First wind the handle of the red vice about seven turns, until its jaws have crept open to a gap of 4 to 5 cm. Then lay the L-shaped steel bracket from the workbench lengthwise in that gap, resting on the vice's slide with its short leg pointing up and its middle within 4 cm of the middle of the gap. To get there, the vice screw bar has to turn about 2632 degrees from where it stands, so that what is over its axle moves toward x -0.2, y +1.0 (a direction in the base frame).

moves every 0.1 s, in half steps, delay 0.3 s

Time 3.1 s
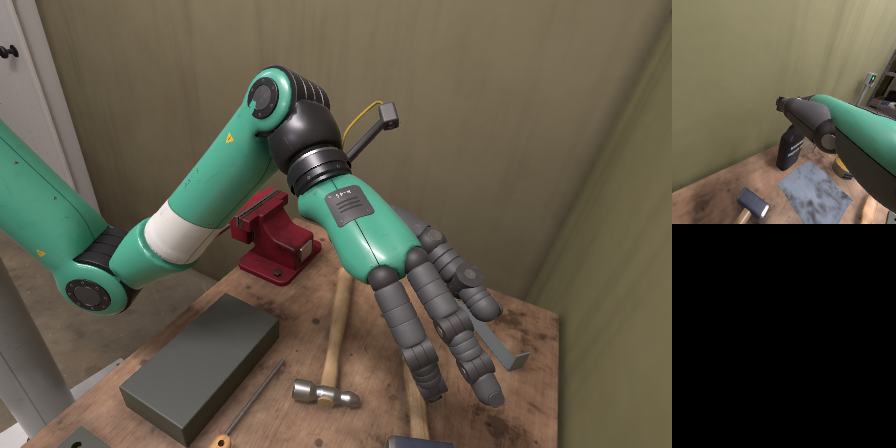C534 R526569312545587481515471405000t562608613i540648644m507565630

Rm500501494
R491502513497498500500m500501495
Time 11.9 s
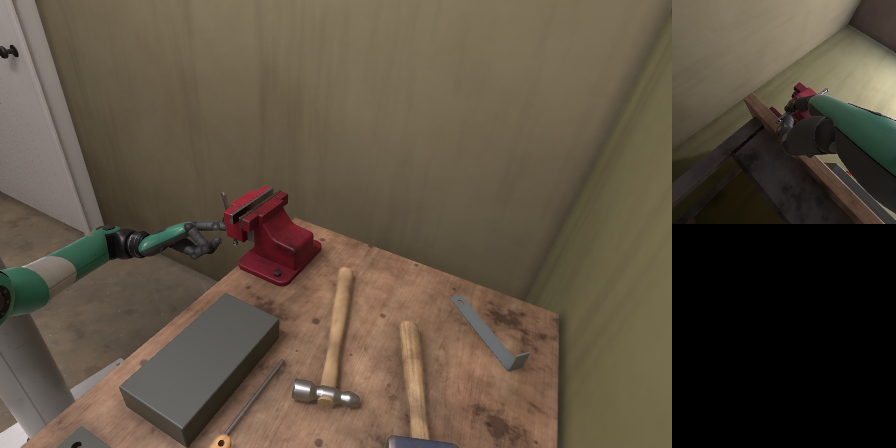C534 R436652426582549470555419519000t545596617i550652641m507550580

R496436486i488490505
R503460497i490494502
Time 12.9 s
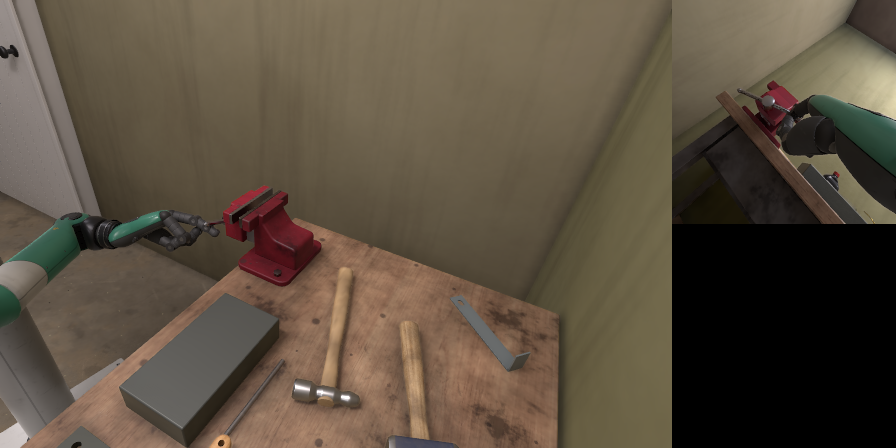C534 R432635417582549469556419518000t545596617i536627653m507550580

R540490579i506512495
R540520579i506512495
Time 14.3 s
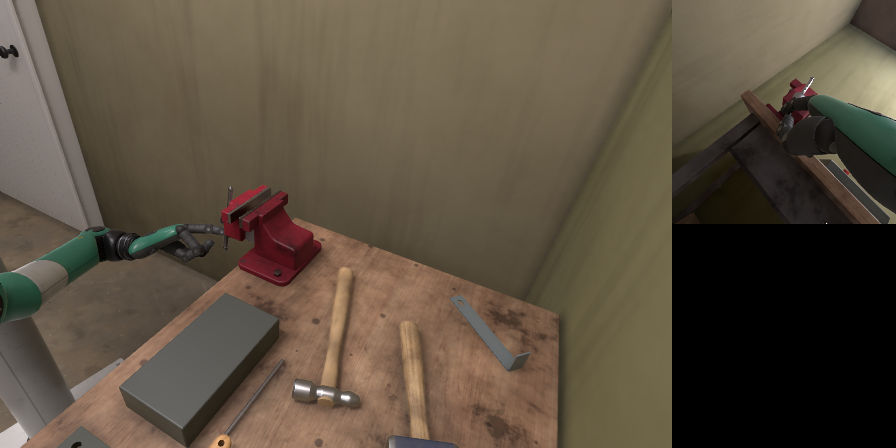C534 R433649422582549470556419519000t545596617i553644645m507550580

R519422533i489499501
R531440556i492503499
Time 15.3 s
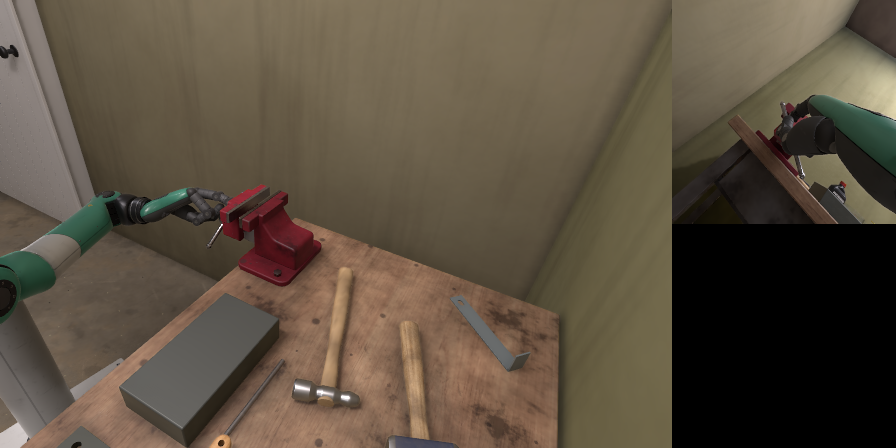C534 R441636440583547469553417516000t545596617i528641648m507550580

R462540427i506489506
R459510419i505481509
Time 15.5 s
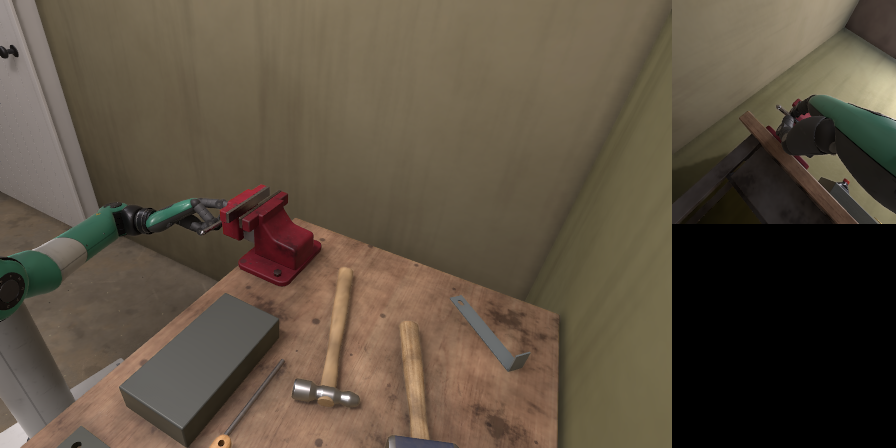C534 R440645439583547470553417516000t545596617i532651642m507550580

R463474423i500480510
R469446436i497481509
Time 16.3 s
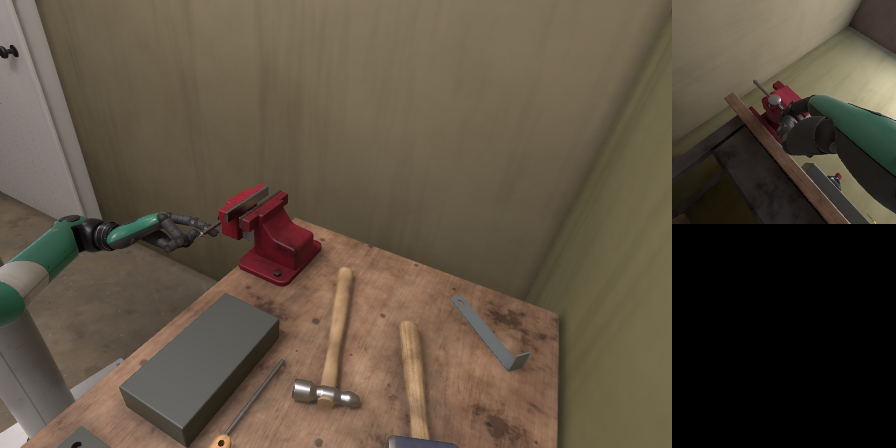C534 R429635420582549470556420520000t545596617i547621654m507550580

R542520576i499518496
R537550570i502521495
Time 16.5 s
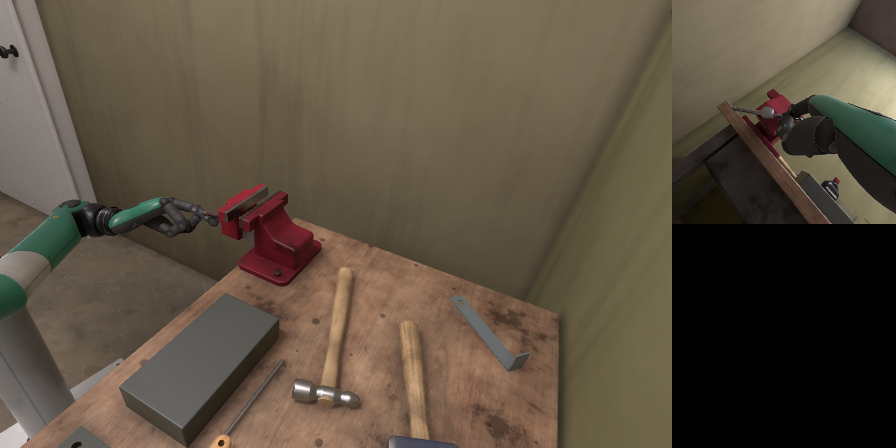C534 R432629426582549470556419519000t545595617i539613656m507550580

R522574548i505517495
R511588520i507511496
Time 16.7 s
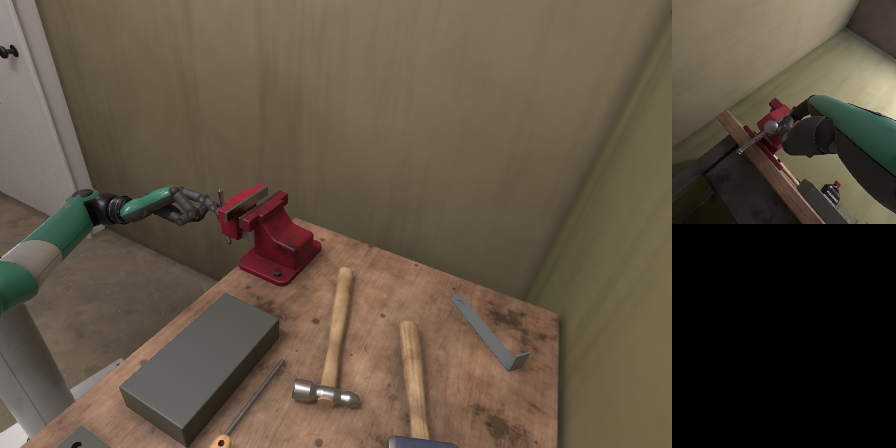C534 R436628433582548469555418517000t545595617i532616655m507550580

R500582494i508504498
R490564481i509501500
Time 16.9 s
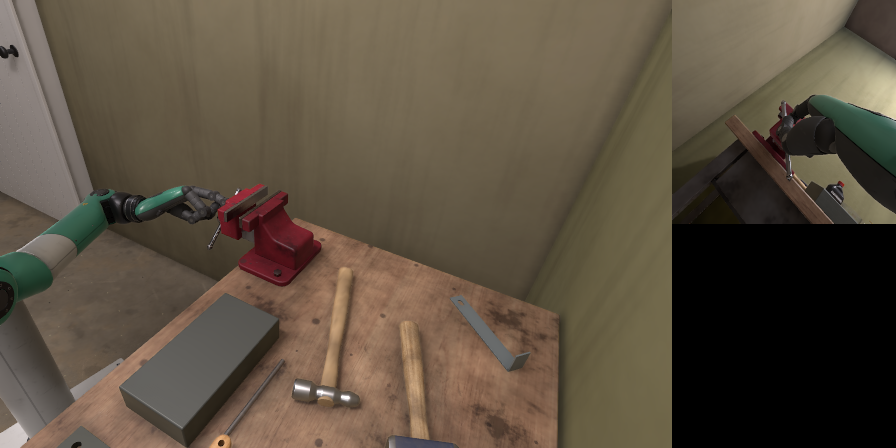C534 R439634440583547469554417516000t545596617i530636650m507550580

R492536482i507495502
Ri506490504
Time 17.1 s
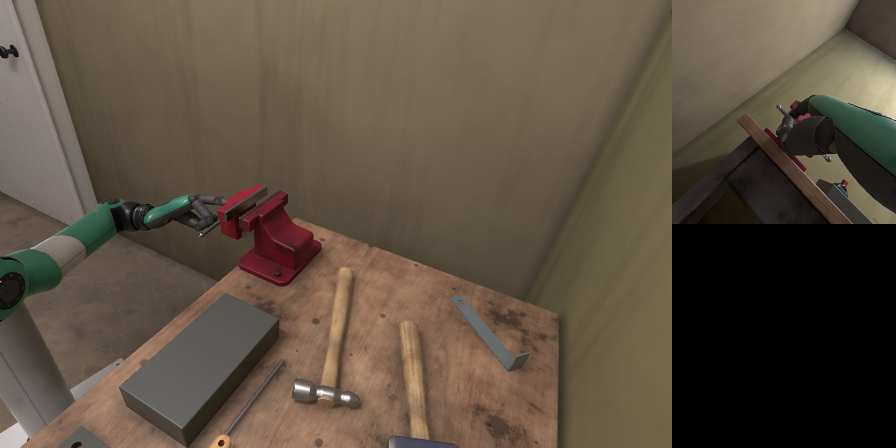C534 R440643441583547470553417516000t545596617i532648644m507550580

Ri505489504
R500502500i503491504
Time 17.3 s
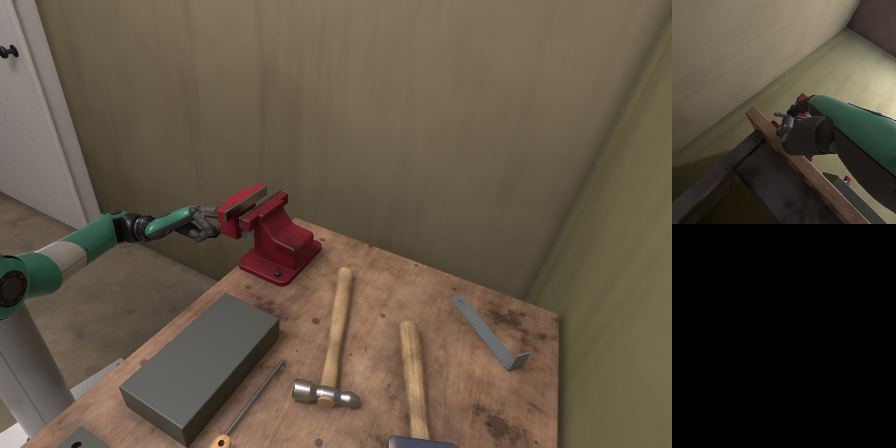C534 R438649438582548470554418517000t545596617i539650643m507550580

Ri501492504
Ri499492504
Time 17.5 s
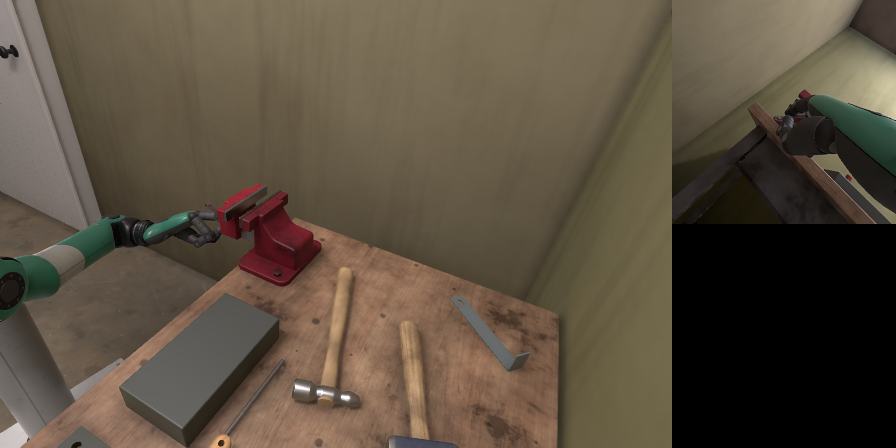C534 R438649438582549470555418518000t545596617i542644646m507550580

hold
Ri499494502
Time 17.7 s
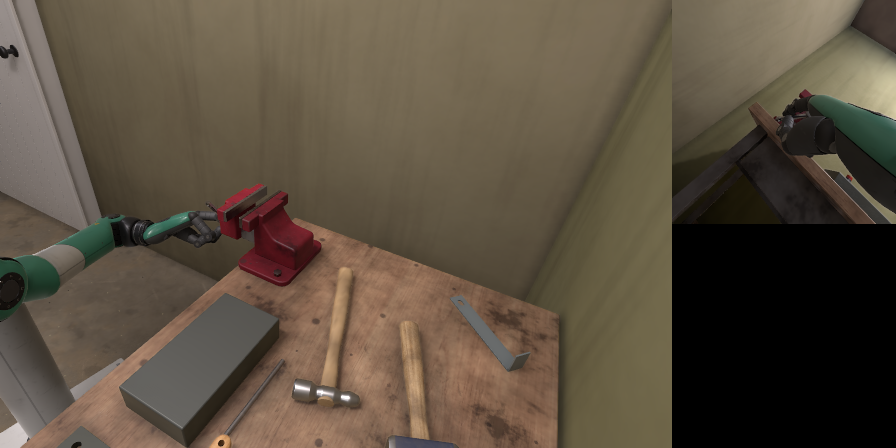C534 R438650438582549470555419518000t545596617i545641647m507550580

Ri498495502
hold
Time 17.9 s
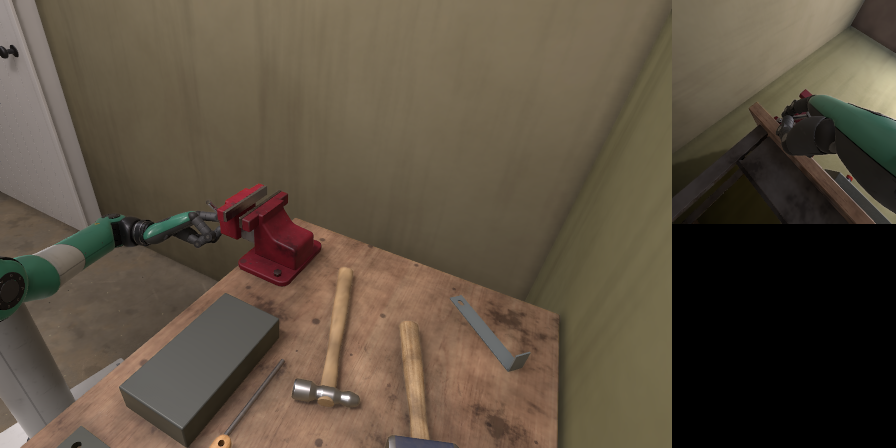C534 R438650438582549470555419518000t545596617i544637649m507550580

Ri497497501
Ri497498501
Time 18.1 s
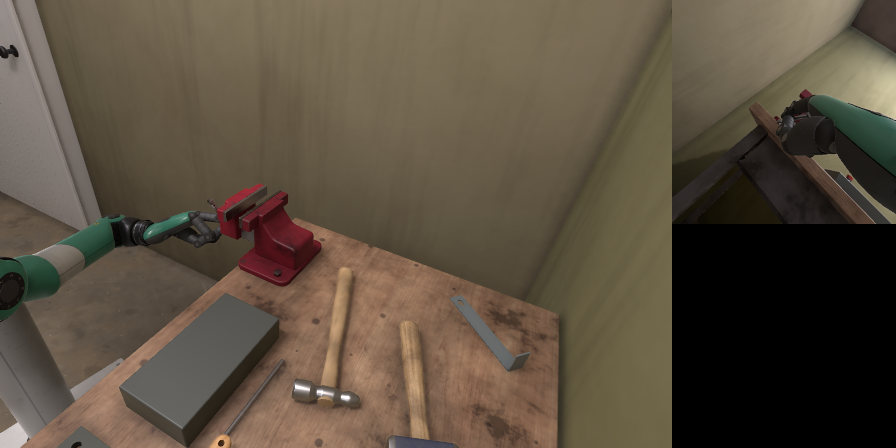C534 R438650438582549470555419518000t545596617i544635650m507550580

Ri497499500
Ri497499500
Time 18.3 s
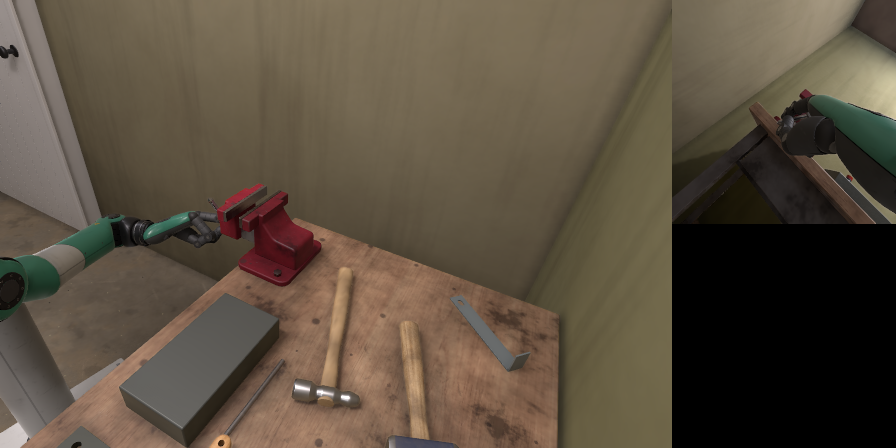C534 R438650438582549470555419518000t545596617i543634650m507550580

Ri497500500
R494506489
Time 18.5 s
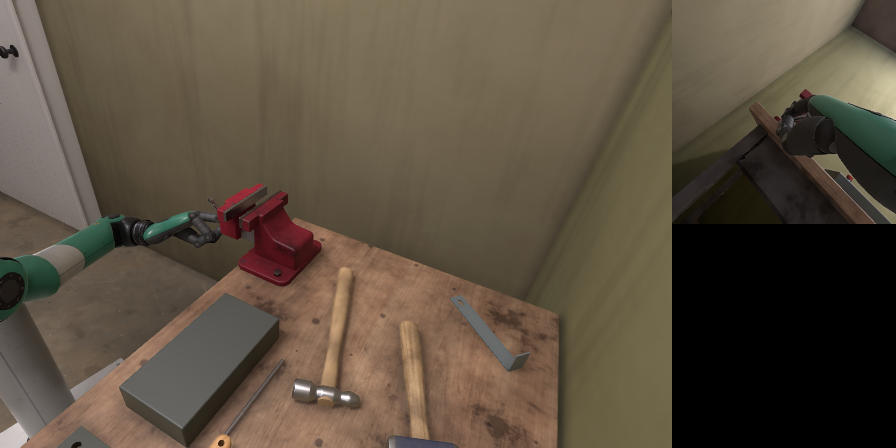C534 R438650438582549470555419518000t545596617i542634650m507550580

R484518470
R472518447i497499501
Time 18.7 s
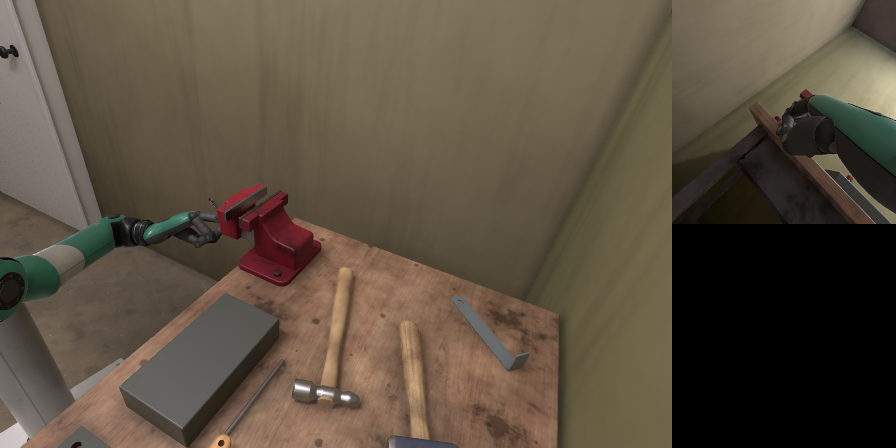C534 R438650438582549470555419518000t545596617i541634650m507550580

R462504427i496497502
R462478425i496496502
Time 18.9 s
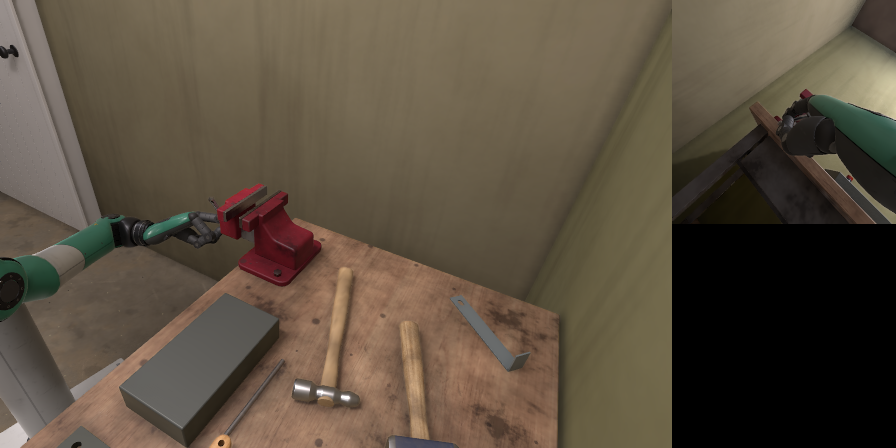C534 R437651437582549470556419518000t545596617i541637649m507550580

R467450434i494496502
R477430456
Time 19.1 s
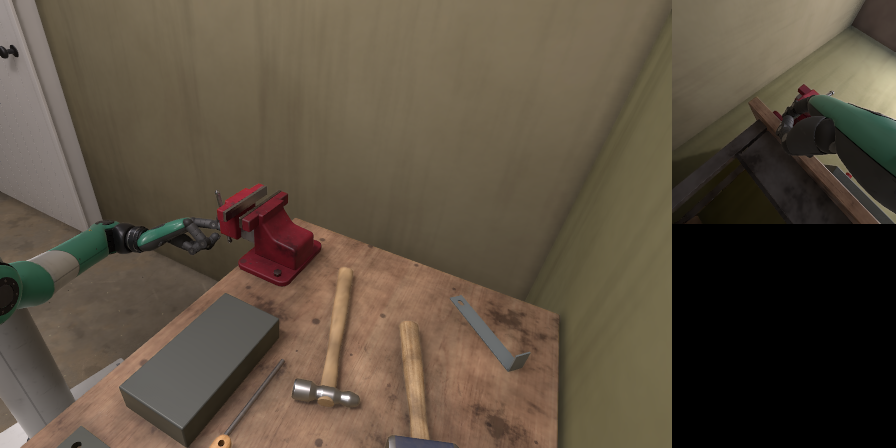C534 R434653431582549470556419519000t545596617i542638649m507550580

R490416481i494499500
R506414511i494500500
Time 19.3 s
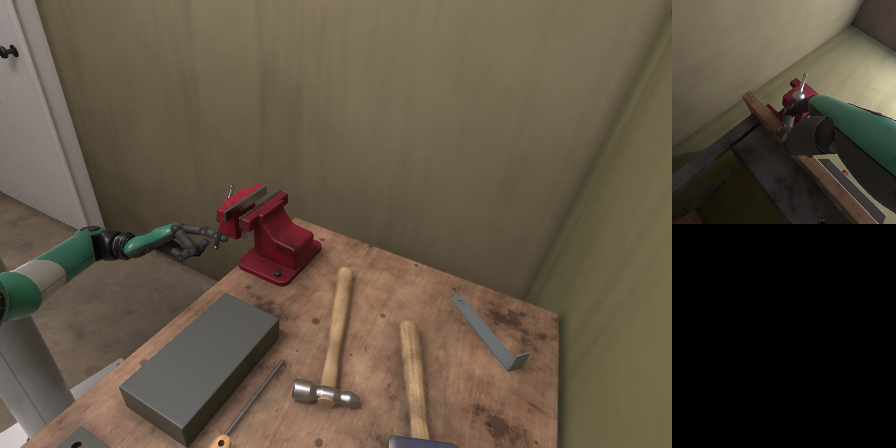C534 R430649423582549470556419520000t545596617i543636650m507550580

R520422538i495502499
R533444560i497506498
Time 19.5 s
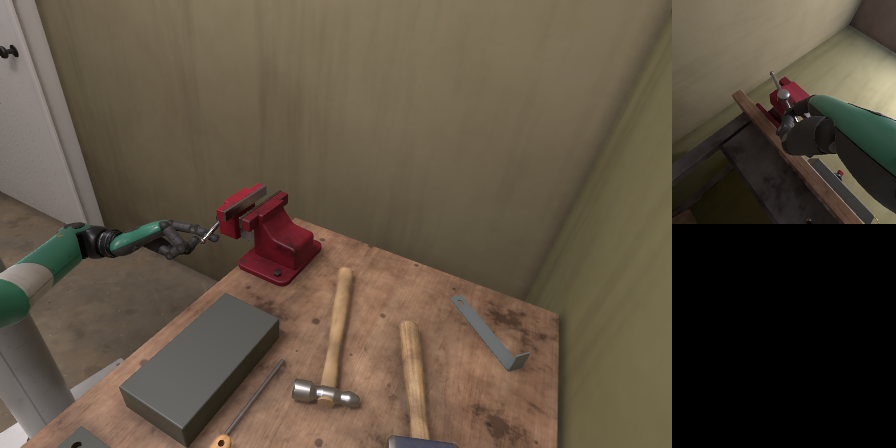C534 R428641419581550470556420520000t545596617i541631652m507550580

R539472577i500509497
R540506579i500513496
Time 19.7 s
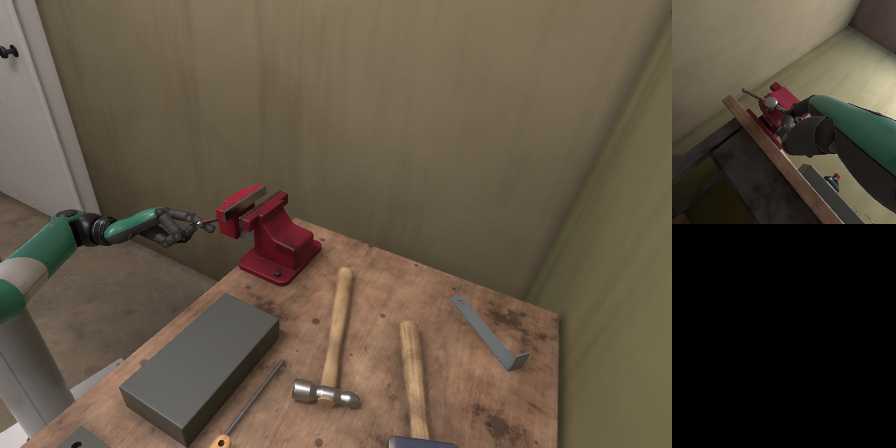C534 R429633422581550470556420520000t545596617i537625653m507550580

R538538573i504513496
R527564555i507512496
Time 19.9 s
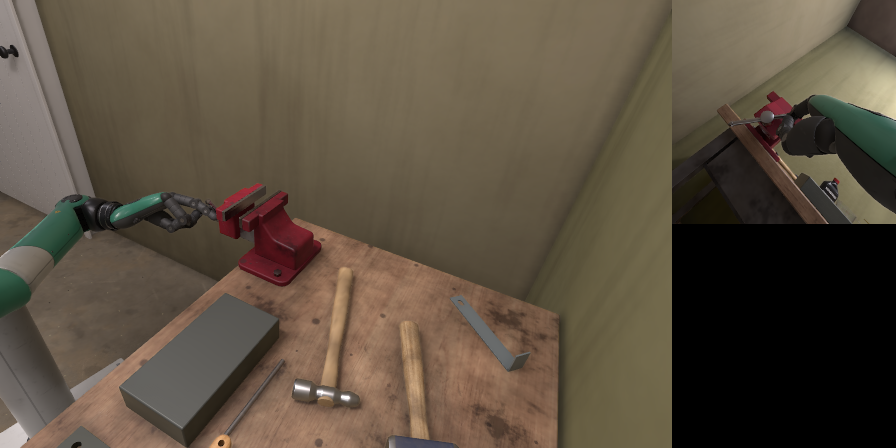C534 R432628428582549469556419518000t545596617i532622654m507550580

R512584532i510511496
R498590499i511503499
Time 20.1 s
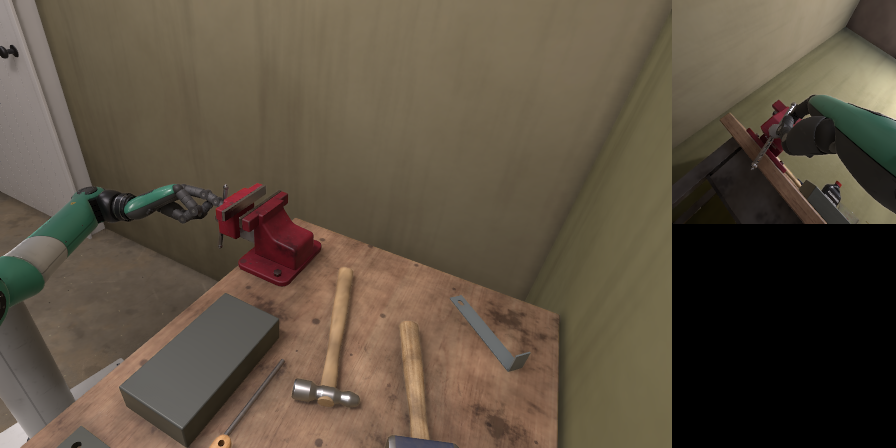C534 R436630436582549469555418517000t545596617i530629652m507550580

R484584470i512499500
R469562447i509495502
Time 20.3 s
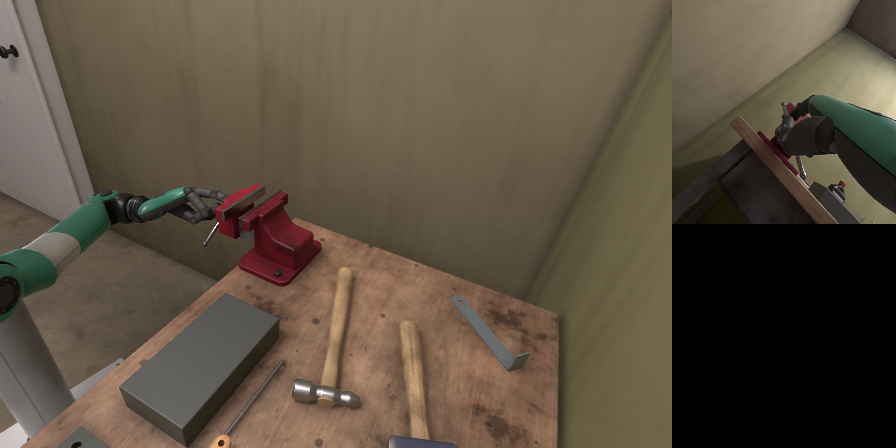C534 R438637441582547469554417516000t545596617i530644646m507550580

R461536429i506490505
R461502423i501487507
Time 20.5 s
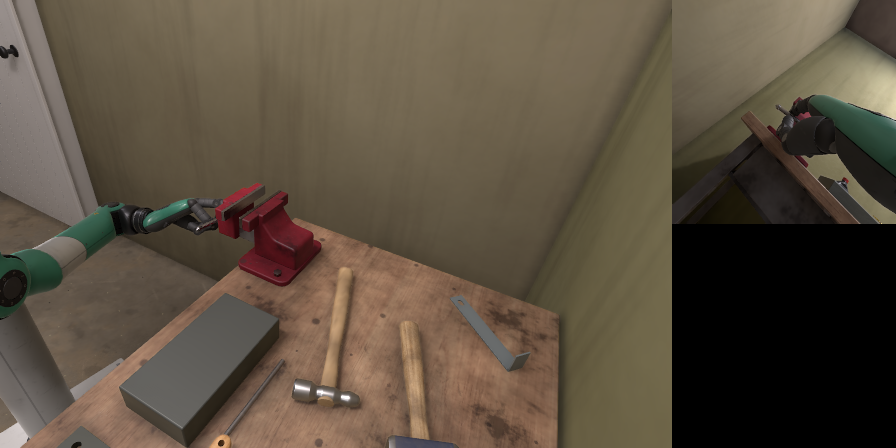C534 R437646440583547470554417516000t545596617i537652642m507550580

R462470425i498484508
R470442440i494486508
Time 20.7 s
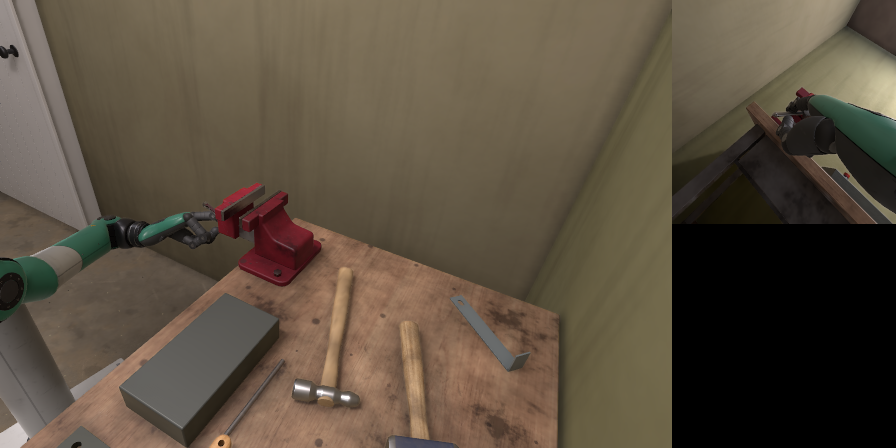C534 R434651434582548470554418517000t545596617i547654640m507550580

R483420464i490486507
R498412493i488491505
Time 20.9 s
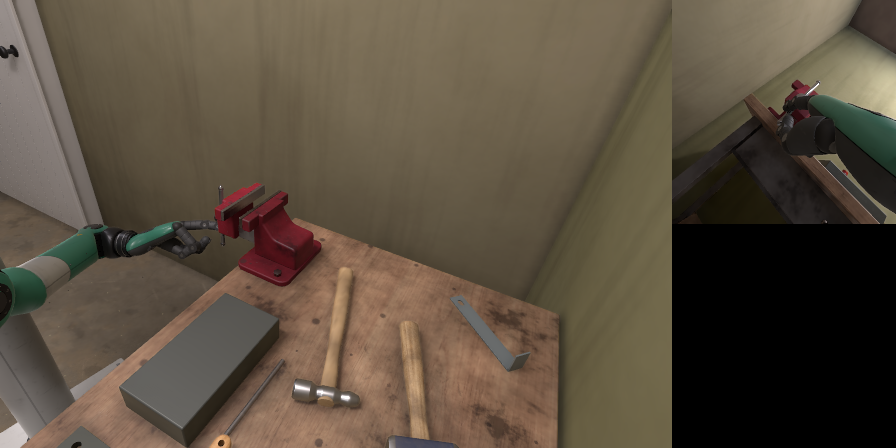C534 R430650426582549470556419519000t545596617i553649642m507550580

R514416523i488496503
R527434548i490501501
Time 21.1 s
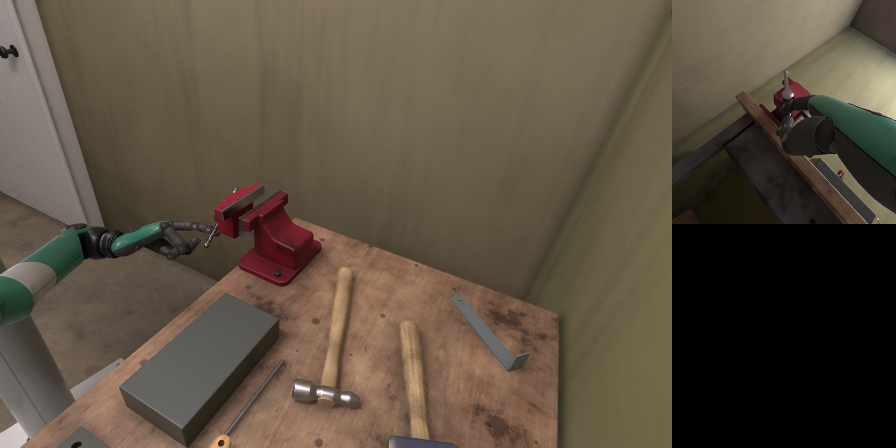C534 R427644421582549470556420521000t545596617i554636648m507550580

R537456567i493506499
R541488578i495512497
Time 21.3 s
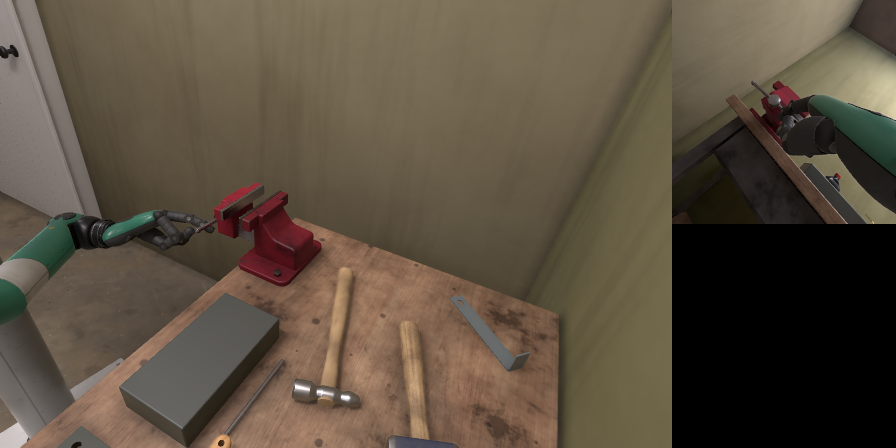C534 R427635421582549470556420521000t545596617i547623653m507550580

R542522579i499520495
R536552568i500522495
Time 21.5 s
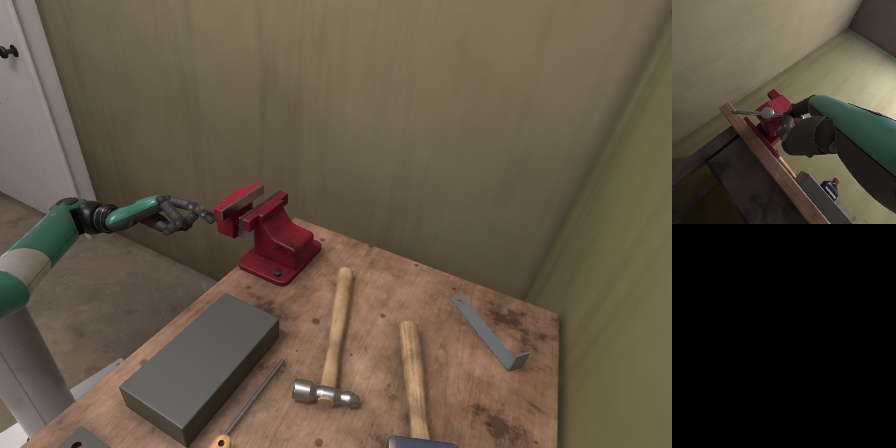C534 R430629427582549469556419520000t545596617i538615655m507550580

R522576548i504514496
R508588515i506508497
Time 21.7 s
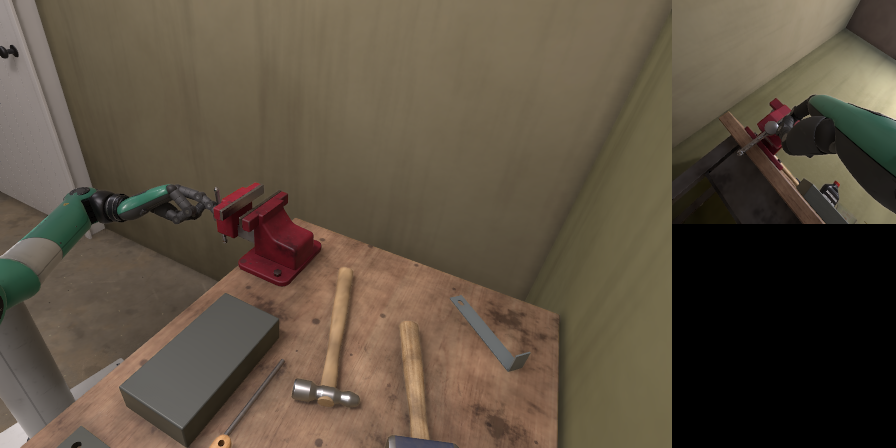C534 R434629435582548469555418517000t545596617i530617654m507550580

R493590481i509500500
R480576462i510496503
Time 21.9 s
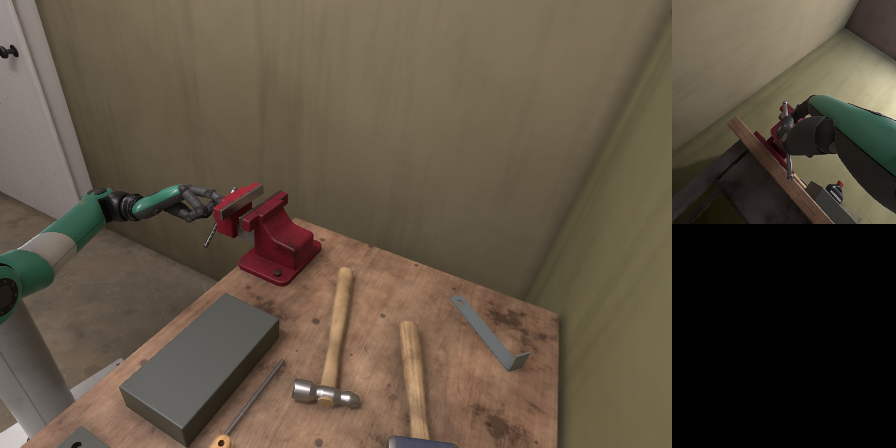C534 R437635441582547469554417516000t545596617i528638649m507550580

R474552451i507488507
R475530449i506485508
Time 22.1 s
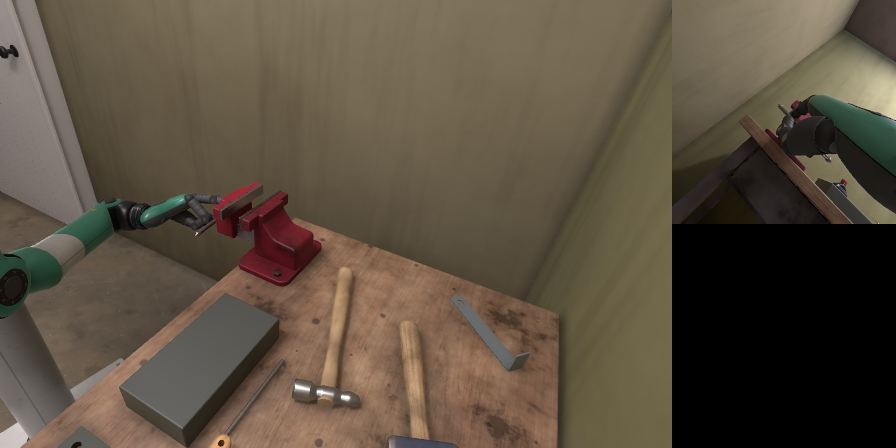C534 R437644441583547470553417516000t545596617i530651642m507550580

R480514459i504482509
R477506477i501484507
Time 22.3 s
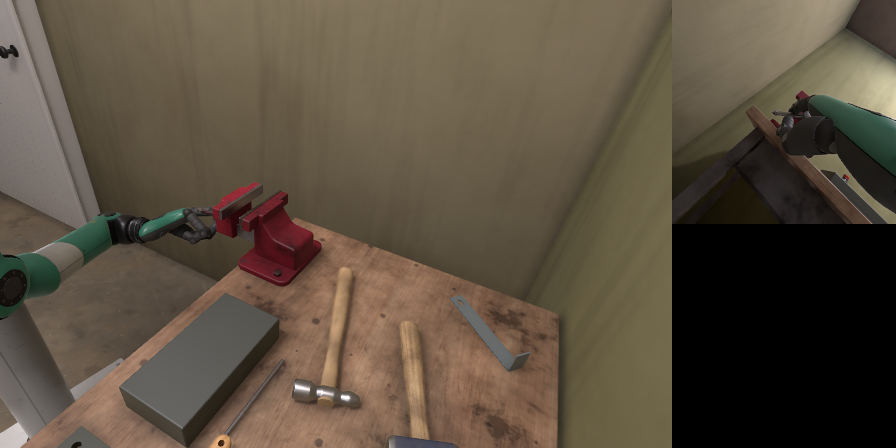C534 R434651437583548470554417517000t545596617i538654641m507550580

R468502504i499487505
R460500521i499492503
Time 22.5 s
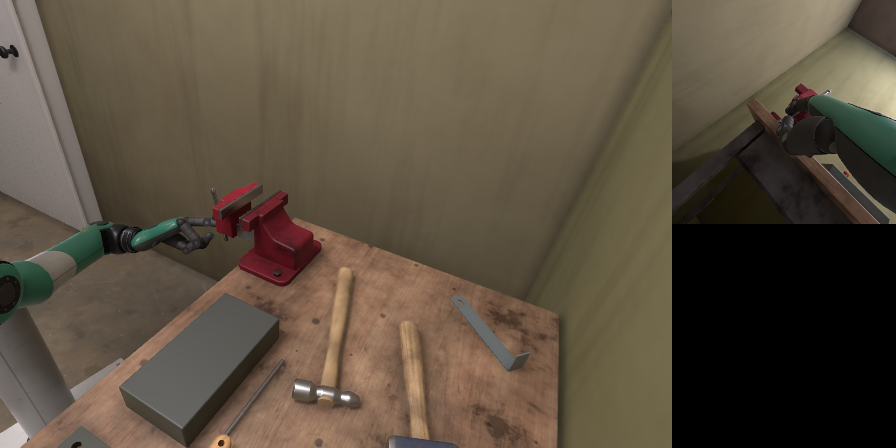C534 R431653432582548470555418518000t545596617i544647645m507550580

R455500527i497499500
R465500522i497504499
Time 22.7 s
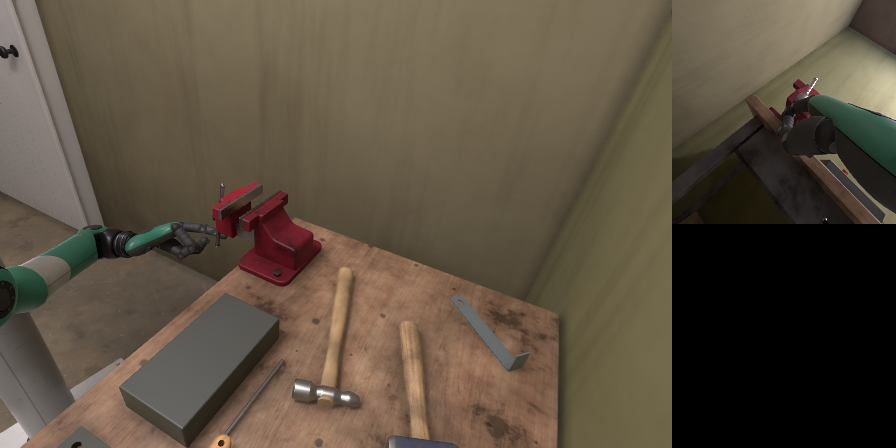C534 R429653431582549470555419518000t545596617i544635650m507550580

R484498510i497505498
hold
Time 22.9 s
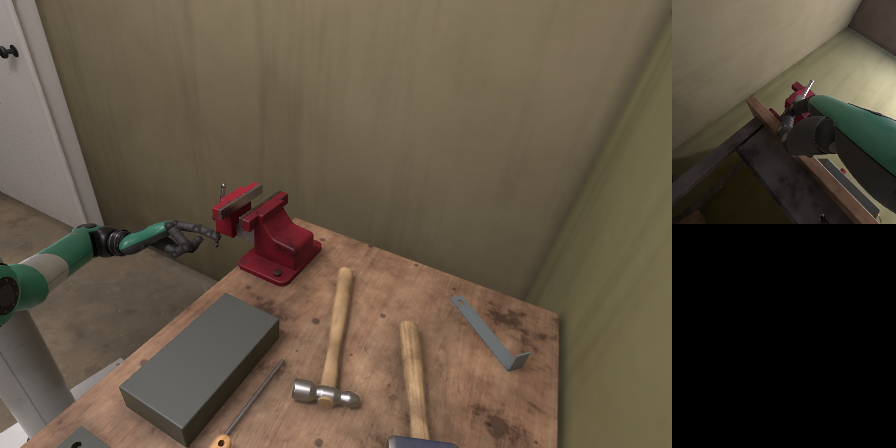C534 R424653433582549470555418518000t545596617i544631652m507550580

Ri499502499
hold
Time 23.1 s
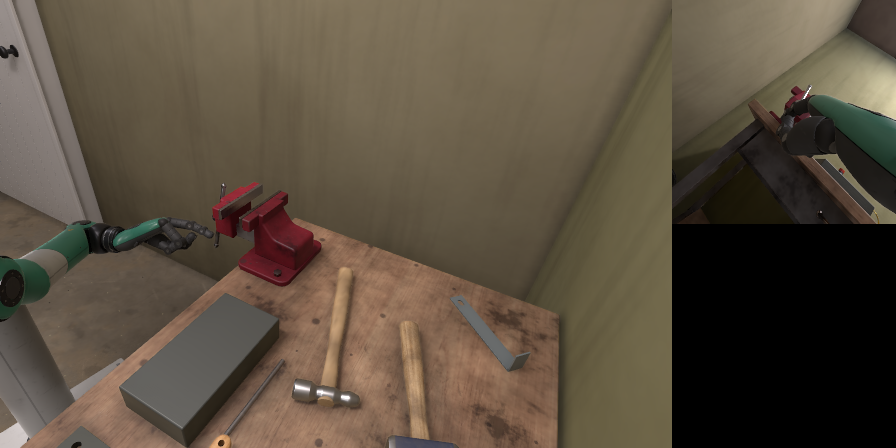C534 R420653435582549470555418518000t545596617i541634651m507550580

Rt500498503m500500501
Rt498482519i498499502m500498514
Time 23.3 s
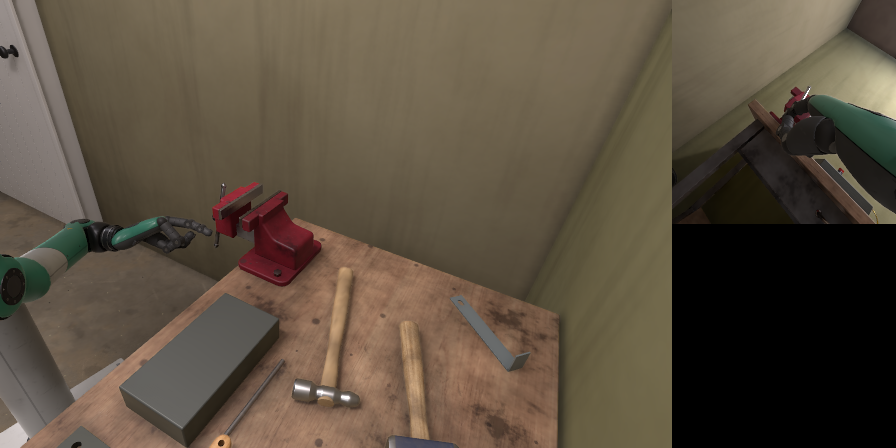C534 R420653435582549470555419518000t545596617i540636650m507550580

Rt492447537i496494504m500513549
Rt484415535i494493504m501552569
Rt484418519m502578557
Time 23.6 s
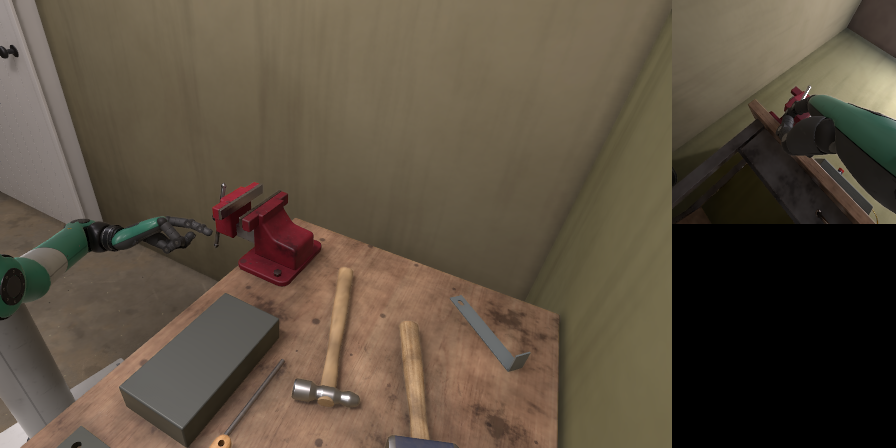C534 R420653435582549470555419518000t544592622i540636650m507549583

Rt484442502m502568527
Rt490467495
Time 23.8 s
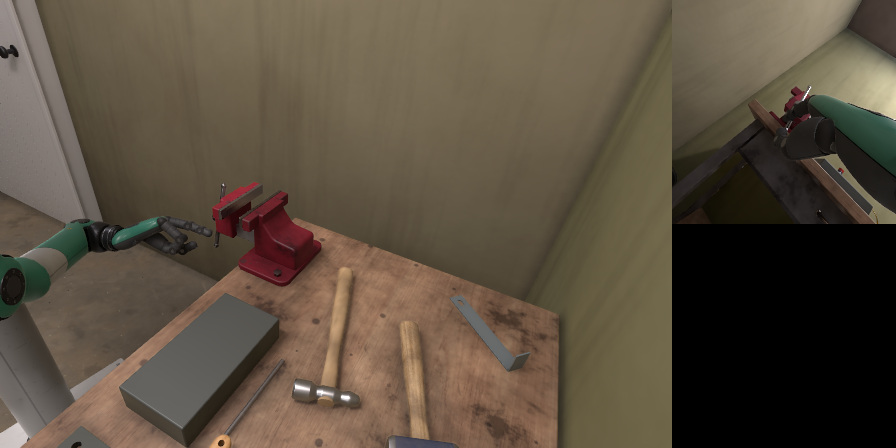C534 R420653435582549470555419518025t538550652i536632653m507560628

Rt494483496m500514499
hold
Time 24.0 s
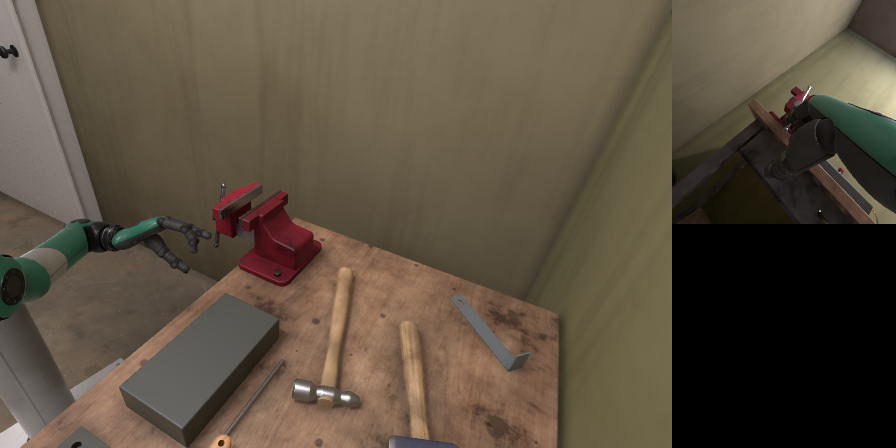C534 R420653435582549470555419518100t528503656i534630654m509617655

hold
R497476503t500508501i500492501m500494500
